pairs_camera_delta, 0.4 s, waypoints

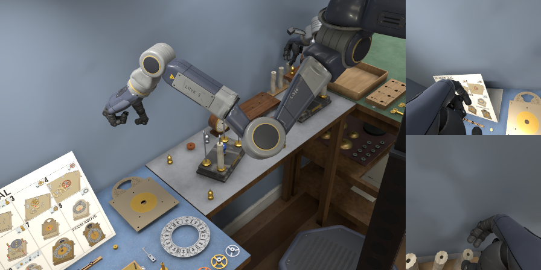R 381 -330 1841, -19 79 58, -21 -61 76, 29, tips 15 25 125, 23 69 125, 6 69 125, -10 40 66, -21 39 59. L -201 -27 1122, 6 77 64, 99 3 -13, 25, tips 16 -19 107, 16 -74 108, 6 -43 74, -10 -40 66, -21 -39 60. Base. Camera 1889, -7 -77 -63

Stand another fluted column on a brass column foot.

R: position x=+1 y=+22 z=+17 rotation rx=+0.0 ry=+0.4 rz=+0.3 grip=-1 thumb thumb_x=+0 thumb_y=+0 thumb_z=+0 index index_x=+0 index_y=+0 index_z=+0 middle middle_x=+0 middle_y=+0 middle_z=+0 ring ring_x=+0 ring_y=+0 ring_z=+0 little little_x=+0 little_y=+0 little_z=+0 | L: grip=+1 thumb thumb_x=+0 thumb_y=+0 thumb_z=+0 index index_x=+0 index_y=+0 index_z=+0 middle middle_x=+0 middle_y=+0 middle_z=+0 ring ring_x=+0 ring_y=-1 ring_z=+0 little little_x=+0 little_y=+0 little_z=+0 | base forward=+0 left=+0 turn_left=+0.0
